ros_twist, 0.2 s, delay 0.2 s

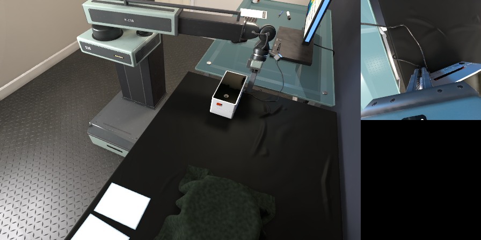R 8 778 25, 34 3 -94, 94 0 34, 9. Camera 870 798 689, -60 -27 -75, -42 91 1

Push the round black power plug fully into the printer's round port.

twist: {linear: {x: 0.000, y: 0.000, z: 0.000}, angular: {x: 0.00, y: 0.00, z: 0.00}}
gripper: {position: 0.000}
